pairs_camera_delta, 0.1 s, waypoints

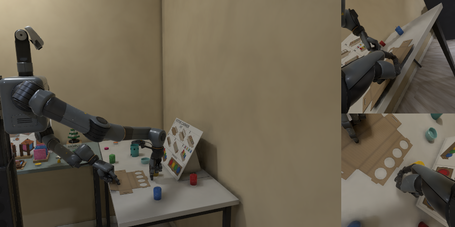R -76 334 1382, 17 93 -32, -26 35 90, 0, tips 35 77 95, 29 105 123, 6 41 65, -13 38 59. L -331 376 1407, 23 95 19, -95 18 27, 0, tips 35 -77 94, 29 -109 121, 6 -41 65, -13 -38 59. Base. Camera 622, -1 -98 -18

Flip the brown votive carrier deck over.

R: position x=+0 y=+13 z=-4 rotation rx=-1.5 ry=+0.3 rz=-0.2 thumb thumb_x=+0 thumb_y=+0 thumb_z=+0 index index_x=+1 index_y=+6 index_z=-2 middle middle_x=+0 middle_y=+0 middle_z=+0 ring ring_x=+0 ring_y=+0 ring_z=+0 | L: position x=+0 y=+8 z=+4 rotation rx=+0.7 ry=-0.5 rz=+1.7 thumb thumb_x=+0 thumb_y=+0 thumb_z=+1 index index_x=-1 index_y=+14 index_z=+4 middle middle_x=+0 middle_y=+0 middle_z=+0 ring ring_x=+0 ring_y=+0 ring_z=+0 | base forward=+0 left=+0 turn_left=+0.0
